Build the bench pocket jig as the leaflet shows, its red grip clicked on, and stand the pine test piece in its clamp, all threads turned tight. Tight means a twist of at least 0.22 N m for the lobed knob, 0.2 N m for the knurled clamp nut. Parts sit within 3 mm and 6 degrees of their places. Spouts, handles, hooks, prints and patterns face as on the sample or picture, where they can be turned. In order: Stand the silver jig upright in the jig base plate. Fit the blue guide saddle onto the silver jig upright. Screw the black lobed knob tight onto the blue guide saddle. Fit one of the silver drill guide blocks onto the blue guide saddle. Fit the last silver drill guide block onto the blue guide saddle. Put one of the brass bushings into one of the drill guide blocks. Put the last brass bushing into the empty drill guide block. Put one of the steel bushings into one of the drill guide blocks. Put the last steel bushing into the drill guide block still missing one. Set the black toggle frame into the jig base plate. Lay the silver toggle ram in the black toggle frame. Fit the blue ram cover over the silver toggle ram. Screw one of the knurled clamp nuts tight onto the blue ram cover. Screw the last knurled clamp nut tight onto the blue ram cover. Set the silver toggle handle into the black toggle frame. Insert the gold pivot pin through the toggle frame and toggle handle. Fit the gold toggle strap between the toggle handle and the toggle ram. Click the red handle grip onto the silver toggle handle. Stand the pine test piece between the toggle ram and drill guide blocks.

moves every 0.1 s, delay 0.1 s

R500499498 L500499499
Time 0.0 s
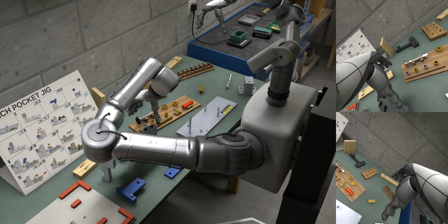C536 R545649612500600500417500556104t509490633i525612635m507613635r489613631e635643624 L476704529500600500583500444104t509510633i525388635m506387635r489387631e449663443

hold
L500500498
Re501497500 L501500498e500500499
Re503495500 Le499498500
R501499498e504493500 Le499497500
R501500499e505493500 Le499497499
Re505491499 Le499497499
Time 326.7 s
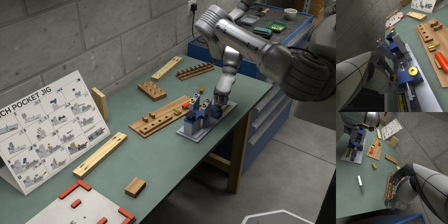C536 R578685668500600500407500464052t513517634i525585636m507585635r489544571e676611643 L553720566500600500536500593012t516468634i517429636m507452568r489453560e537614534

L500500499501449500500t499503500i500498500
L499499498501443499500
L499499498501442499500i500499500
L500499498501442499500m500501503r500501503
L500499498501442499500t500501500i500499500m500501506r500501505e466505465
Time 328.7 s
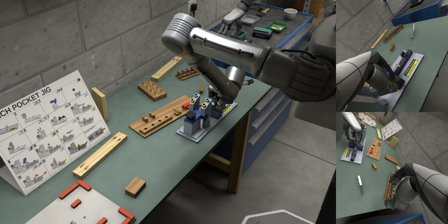C536 R578685668500600500407500464052t513517634i525585636m507585635r489544571e676612643 L553720566502600500552499414018t515473634i516426635m507453580r489457571e510611508

L502499497499467502500
L501499497499482502500
hold
hold
L501499499
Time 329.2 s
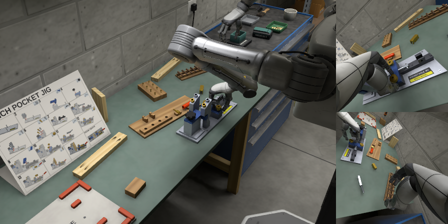C536 R578685668500600500407500464052t513517634i525585636m507585635r489544571e676611643 L553720566500600500587500451017t515473634i516426635m507453580r489457571e514621513

hold
hold
L501499499
L501499499501500500500
hold
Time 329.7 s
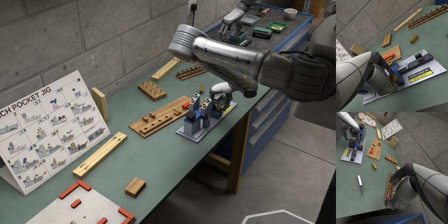C536 R578685668500600500407500464052t513517634i525585636m507585635r489544571e676611643 L554720566499600500587500450017t515473634i516426635m507453580r489457571e514621513

L500499499
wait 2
L500499498t500498500i500504500
L500499498500502500500t501494500i500505500
L500499498500505500500t501491501i500505500
L500499498500509500500t500497501
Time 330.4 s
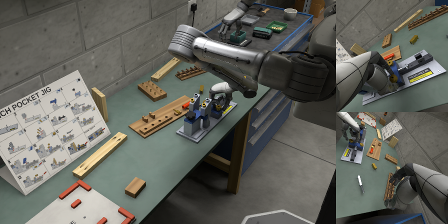C536 R578685668500600500407500464052t513517634i525585636m507585635r489544571e676611643 L554720566500600500586501450014t515471634i516428636m507453580r489457571e514621513

L500499498500518500500t500499499i501505499
L499500498500528500500t500492497i502513497m500500497r500500498e488488485
L500500499500538499500t501484494i503519494r500500497
L500499499500545499500t501482494i503520493m500500496r500500497e483481474
L500499498500549499500t501481494i503520493m500500497r500500497
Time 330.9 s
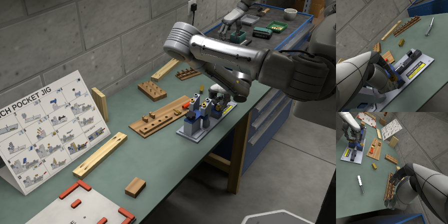C536 R578685668500600500407500464052t513517634i525585636m507585635r489544571e676611643 L554720566500600500560500420009t516468634i516432635m507453578r489457569e509616507

L500499498500550500500t501481494m500500497r500500497e485485473
L500499498500550499500t501481494m500500497r500500497
L500499498500550499500t501481494m500500497r500499497
L499499498500550499500t502480494i503518494m500500497r500499497
L499499499500550499500t502480494m500500497r500499497
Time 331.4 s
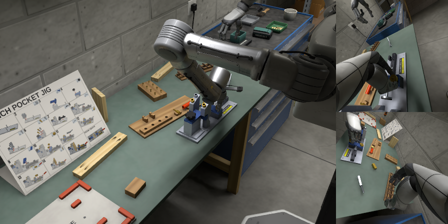C536 R578685668500600500407500464052t513517634i525585636m507585635r489544571e676612643 L554720566499600500476499403009t516468634i516433635m507453573r489456564e503610495

L499499499500550499500t501480494m500500497
L499499499500548499500t501481494m500500497r500499498e504516510
L499499499499541499500t501481494i503519493m500499498
L499499499499532500500t501481494r500498499
L500499500500518500500t501481494m500499499
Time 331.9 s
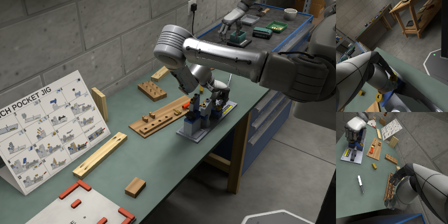C536 R578685668500600500407500464052t513517634i525585636m507585635r489544571e676611643 L553720565500600500411500455009t516467634i516432635m507453569r489455561e503614496

L500498500500507500500t501482494
Lt501481494
Lt501481494
Lt502475491i504526490r500501501
L500499499t505458479i509542477m499500502
